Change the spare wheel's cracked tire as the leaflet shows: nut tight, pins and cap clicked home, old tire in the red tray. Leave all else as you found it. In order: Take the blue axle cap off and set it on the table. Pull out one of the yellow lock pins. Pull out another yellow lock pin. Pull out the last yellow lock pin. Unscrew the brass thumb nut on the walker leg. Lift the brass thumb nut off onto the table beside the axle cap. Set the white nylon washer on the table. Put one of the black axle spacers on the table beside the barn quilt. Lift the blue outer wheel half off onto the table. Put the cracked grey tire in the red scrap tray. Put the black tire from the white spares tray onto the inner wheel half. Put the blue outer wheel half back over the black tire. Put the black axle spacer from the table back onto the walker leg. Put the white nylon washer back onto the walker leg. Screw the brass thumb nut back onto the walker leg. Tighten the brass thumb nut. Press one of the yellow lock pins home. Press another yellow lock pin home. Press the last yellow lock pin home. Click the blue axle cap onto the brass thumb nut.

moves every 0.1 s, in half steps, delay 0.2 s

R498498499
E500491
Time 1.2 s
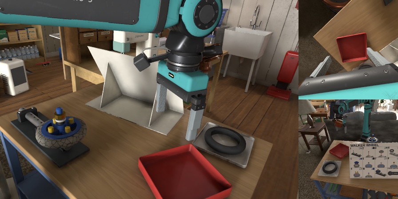C527 R518567352500600500453500588110

E500469
E483454
E441463
E397479
E366492
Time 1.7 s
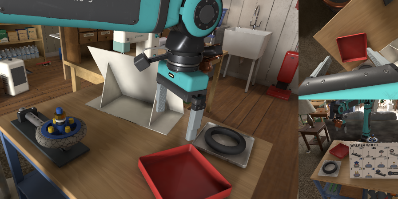C527 R518567352500600500453500588110

E356498
E362499
E382500
E412500
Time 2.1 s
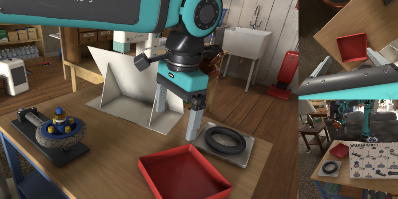C527 R518567352500600500453500588110

E448500
hold
hold
hold
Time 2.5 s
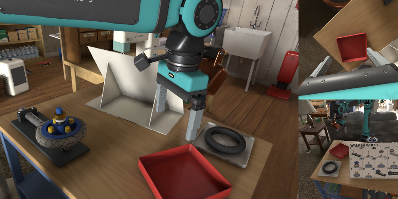C527 R518567352500600500453500588110

hold
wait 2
R479498509500500500460
R456498519500500500460
R416498539500500500460
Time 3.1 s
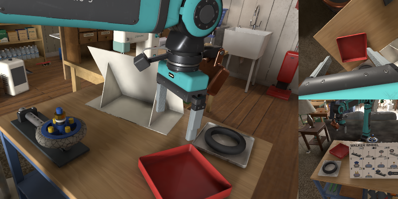C527 R518567352500600500453500588110

R384498556500500500460
R359498568500500500472
R349500574
R346502576
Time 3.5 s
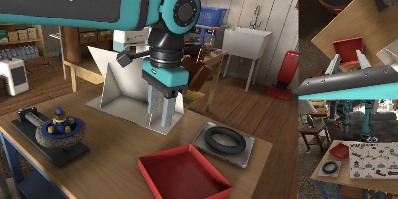C527 R507567358500600500453500588041

R344504575
R344504575
R344506575
R344508575
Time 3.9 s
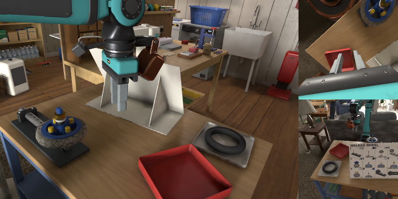C527 R481568371501600499453501588034

R347512575
R361516569
R380520559
R414522542
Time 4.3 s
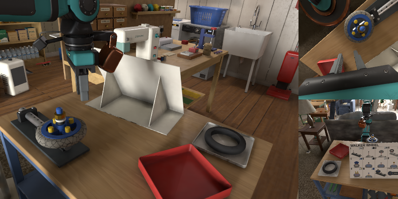C527 R452569385501600499453501588034

R443520526
R471514512
hold
hold
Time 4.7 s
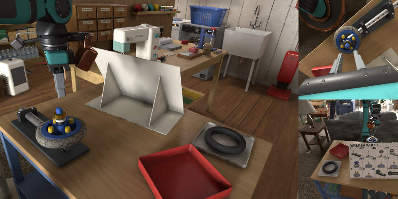C527 R439573392501600500453501588034

hold
R498498499
hold
hold
R496496498
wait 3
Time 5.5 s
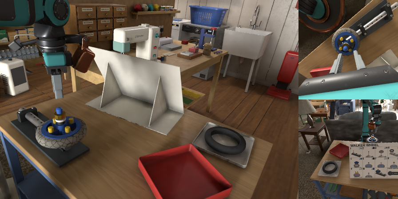C527 R438574392500600500453500588034

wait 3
R500516491
R501536485
R500556482
R500564484
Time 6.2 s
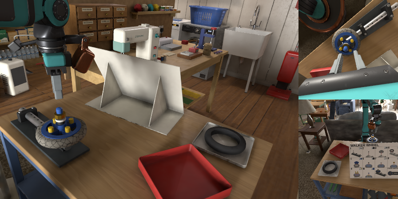C527 R438576391500600500453500588034

R498554490
R498540495
hold
R498508499
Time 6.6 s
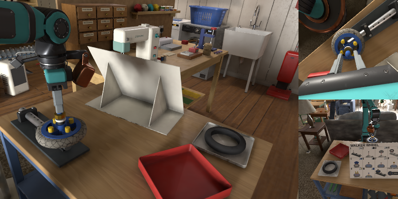C527 R438586390500600500453500588034

hold
hold
R498498499501500498466
hold
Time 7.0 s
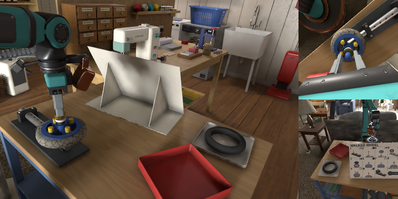C527 R438587390500600500453500588034

R499498497
hold
hold
hold
R498490499498500499500
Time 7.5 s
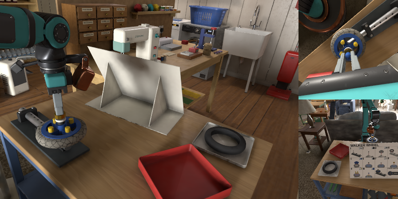C527 R438587390500600501453500588017

R498480499
R498470499
R498466504
R492474523499492502500
R482486551499480502500
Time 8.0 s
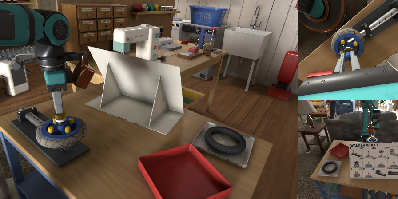C527 R438584390501600500453500588017

R472514585499468502500
R463542610500460500500
R460568619500456500500
R457584620502456501500
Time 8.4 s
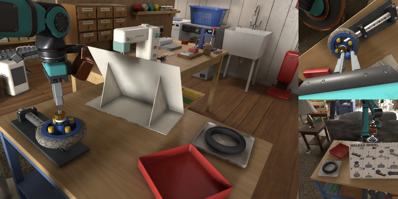C527 R435583399500600499443501582017

R460600611502458501500
R464610602501462501500
R470616583501468501500
R477614564503476500500
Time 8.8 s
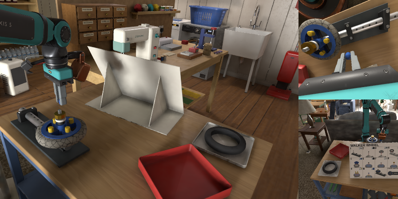C527 R428598419500600499424501565017

R484600539503484500500
R492582520
R497562507
R498542501
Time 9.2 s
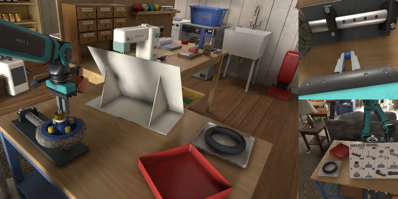C527 R425614429500600499416501554017

R499524498
hold
hold
hold
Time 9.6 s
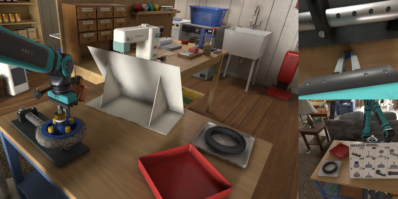C527 R424624431500600499415501553017

hold
R499500498500500500517
hold
hold
hold
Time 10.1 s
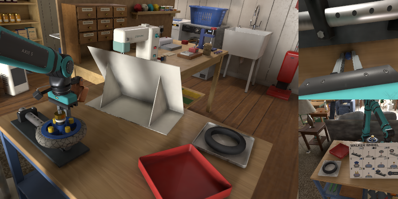C527 R424624431500600499415500553033

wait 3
R501496497
hold
hold
R501478497
R500452496500496500510
R501414487500482500500
R504384476500460500500
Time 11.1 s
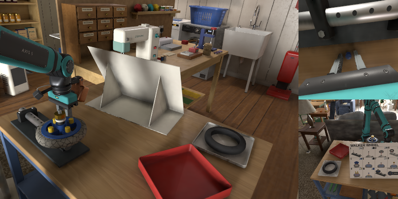C527 R425621431500600499415500553042

R507374457500426500500
R508378440501396502500
R510398430501376502500
R512414426500368502500
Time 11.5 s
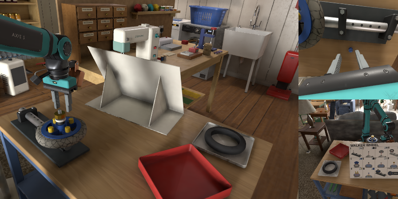C527 R425604426500600500404500528044

R511432426498366500500
R512442425498368500500
R511452425498368499500
R511458424499368502500
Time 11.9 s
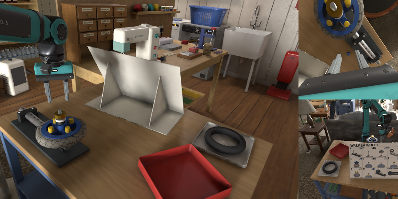C527 R427590414500600500411500454044

R512464425499366501500
R511470424498366501500
R512476427500368500500
R511482428498370500500
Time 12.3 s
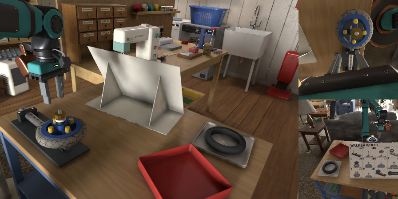C527 R430583400500600500479500402044

R511490428498372500500
R510504429498370500500
R509516437500388500500
R505526456500424500500
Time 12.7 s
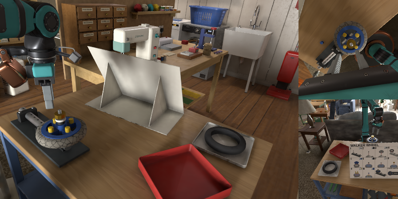C527 R432581388500600500552500415044

R501526477500460500500
R500518492
hold
hold
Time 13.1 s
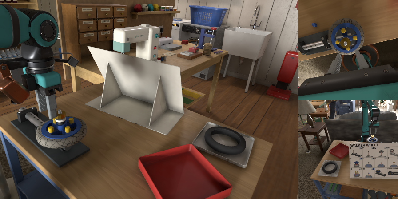C527 R433586383500600500578500437044

hold
hold
hold
R497498500
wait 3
R497518500
R497538500
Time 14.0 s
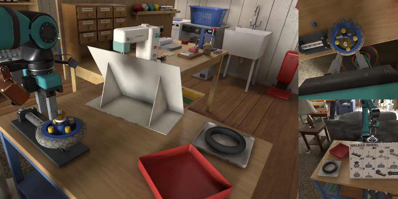C527 R433586383500600500578500438044

R497558500
R497564500
R499554498
R499538498
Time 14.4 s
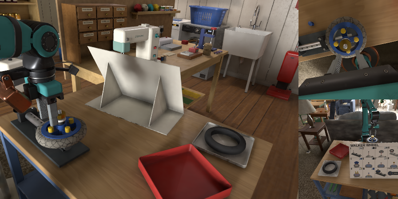C527 R433594383500600500578500437044

R499520498
hold
hold
hold
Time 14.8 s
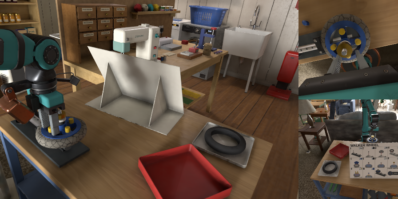C527 R433599383500600500578500438044

R499498498500500500460
R499498498500500500460
R499498498500500500460
R499498498500500500480
hold
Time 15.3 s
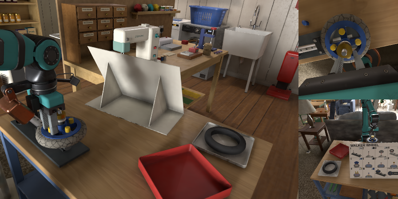C527 R433599383500600500578500438014

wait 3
R499492498
R499486498
R497482500
R497480500
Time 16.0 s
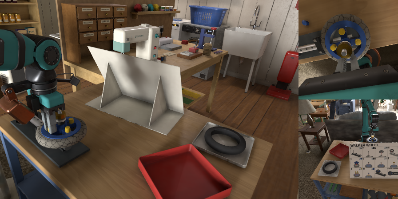C527 R433599383500600500578500438013

R497480500
hold
R499494498
hold
